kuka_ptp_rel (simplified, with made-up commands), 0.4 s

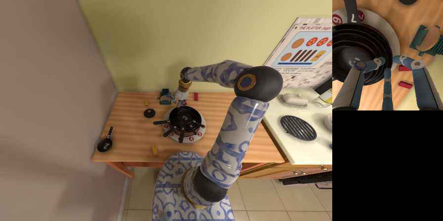R joints 32 32 49 103 -25 51 37, 530 66 130, 9 10 -99, 98 -19 7, 25, tips 0 -15 147, 20 11 147, -20 11 147. Torso joints 569. Base. Head 0 52. Camera 16 151 707, 62 0 -78, 0 -100 0

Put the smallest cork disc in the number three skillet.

PTP_REL {A1 -7.91, A2 11.17, A3 -1.60, A4 -13.93, A5 -3.85, A6 -2.23, A7 -3.62}
GRIP(24.7)
